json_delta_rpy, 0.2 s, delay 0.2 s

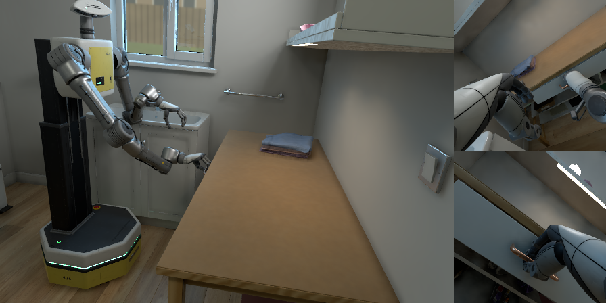R 700 15 712, 72 1 -70, 70 1 72, 0, tips 17 41 133, 24 51 132, 6 49 131, -11 49 130. L 468 148 902, 26 3 -97, -96 -14 -26, 60, tips 12 -13 134, 25 -89 136, 7 -89 136, -11 -90 131. Base. Camera 959 -1496 1363, -11 94 -33, 99 14 8

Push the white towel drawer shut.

{"right": {"position": {"x": 3.5, "y": 0.1, "z": -0.1}, "thumb": {"thumb_x": 0.0, "thumb_y": -0.7, "thumb_z": -1.1}, "index": {"index_x": 0.8, "index_y": 1.1, "index_z": 0.1}, "ring": {"ring_x": 0.0, "ring_y": 1.4, "ring_z": 0.1}}}
